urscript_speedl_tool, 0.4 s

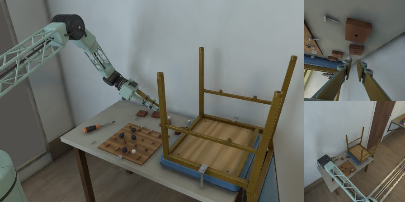R -19 731 1403, 81 53 -27, 31 0 95, 22. Base. Camera 803, -2 44 90, 100 6 0

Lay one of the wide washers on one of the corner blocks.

speedl(in_tool([0.024, -0.001, 0.006, 0.00, 0.00, 0.00]), a=5)
rq_move(226)
set_base([0.000, 0.000, 0.000])
